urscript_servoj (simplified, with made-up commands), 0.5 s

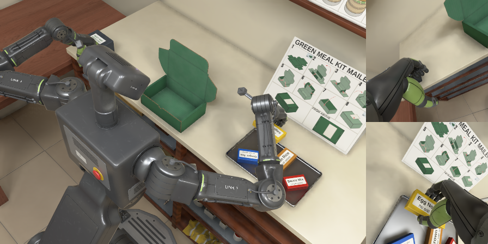R joints 64 46 -52 102 48 -86 45, 561 -235 962, 0 0 -100, 100 -4 0, 49, tips 15 15 124, 21 79 126, 4 79 125, -12 79 121, -28 76 109. L joints 95 122 -82 128 90 -65 10, 279 477 1001, 0 -1 -100, -100 -5 0, 70, tips 15 -4 125, 21 -89 125, 4 -89 125, -13 -89 122, -27 -88 110. Torso joints 387. Base. Camera -383 -637 2084, 49 43 -76, 70 -72 5
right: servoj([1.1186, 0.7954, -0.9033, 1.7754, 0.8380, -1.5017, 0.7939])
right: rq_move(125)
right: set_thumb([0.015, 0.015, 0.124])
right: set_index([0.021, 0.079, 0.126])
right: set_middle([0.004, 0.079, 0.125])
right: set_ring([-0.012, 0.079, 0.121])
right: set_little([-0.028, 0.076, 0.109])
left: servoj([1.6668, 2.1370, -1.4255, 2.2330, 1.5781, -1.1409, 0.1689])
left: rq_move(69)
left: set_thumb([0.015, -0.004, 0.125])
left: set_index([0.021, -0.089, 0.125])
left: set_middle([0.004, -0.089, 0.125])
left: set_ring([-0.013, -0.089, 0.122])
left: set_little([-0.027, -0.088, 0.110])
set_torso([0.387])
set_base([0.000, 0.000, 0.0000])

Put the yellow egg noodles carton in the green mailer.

right: servoj([1.1144, 0.8288, -0.9036, 1.8448, 1.0181, -1.3930, 0.5237])
right: rq_move(165)
right: set_thumb([0.015, 0.041, 0.118])
right: set_index([0.021, 0.064, 0.123])
right: set_middle([0.004, 0.072, 0.124])
right: set_ring([-0.012, 0.075, 0.121])
right: set_little([-0.027, 0.076, 0.109])
left: servoj([1.6666, 2.1375, -1.4278, 2.2333, 1.5769, -1.1389, 0.1687])
left: set_index([0.021, -0.090, 0.125])
left: set_ring([-0.013, -0.090, 0.122])
left: set_little([-0.028, -0.091, 0.108])
set_base([0.000, 0.000, -0.0001])
